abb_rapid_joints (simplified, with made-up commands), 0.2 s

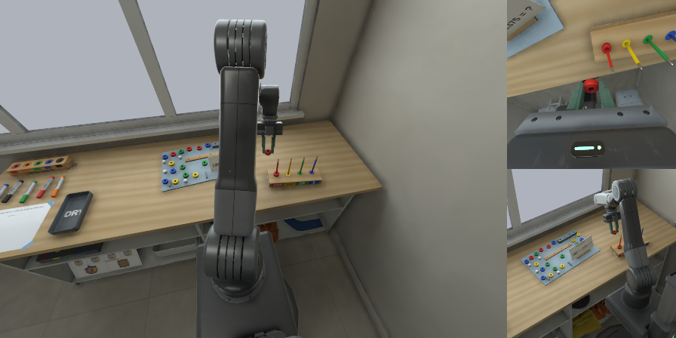R joints 16 48 75 -2 82 -4, 489 -199 191, -41 9 -91, -20 -98 0, 27. Torso joints 485. Base. Head -11 49. Camera -92 -16 764, 64 -13 -75, -20 -98 0
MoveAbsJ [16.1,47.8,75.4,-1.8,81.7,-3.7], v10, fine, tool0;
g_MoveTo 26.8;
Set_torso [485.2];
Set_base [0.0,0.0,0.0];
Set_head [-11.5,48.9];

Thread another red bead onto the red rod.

MoveAbsJ [19.6,48.2,75.7,-5.5,80.5,-9.7], v300, fine, tool0;
g_MoveTo 0.2;
